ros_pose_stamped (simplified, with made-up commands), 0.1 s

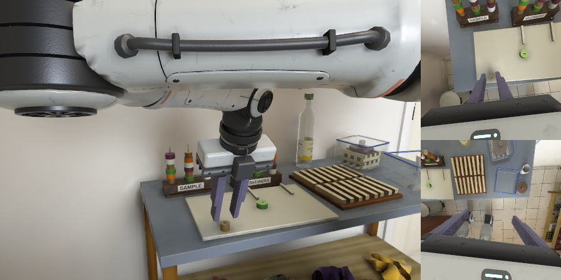R 422 -127 299, 0 0 -100, 0 -100 0, 128. L 381 376 48, 34 7 -94, 18 -98 0, 29. Base. Camera -153 477 343, 96 -13 -26, -14 -99 -1
right_pose: {position: {x: 0.4220, y: -0.1270, z: 0.2987}, orientation: {x: 1.000, y: 0.000, z: 0.000, w: 0.000}}
right_gripper: {position: 0.1280}
left_pose: {position: {x: 0.3809, y: 0.3764, z: 0.0478}, orientation: {x: -0.981, y: -0.091, z: -0.173, w: 0.017}}
left_gripper: {position: 0.0290}
base: {forward: 0.0000, left: 0.0000, turn_left: 0.000}

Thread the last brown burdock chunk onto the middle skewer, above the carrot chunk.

right_pose: {position: {x: 0.4220, y: -0.1271, z: 0.2985}, orientation: {x: 1.000, y: 0.000, z: 0.000, w: 0.000}}
left_pose: {position: {x: 0.3808, y: 0.3764, z: 0.0328}, orientation: {x: -0.981, y: -0.091, z: -0.173, w: 0.017}}
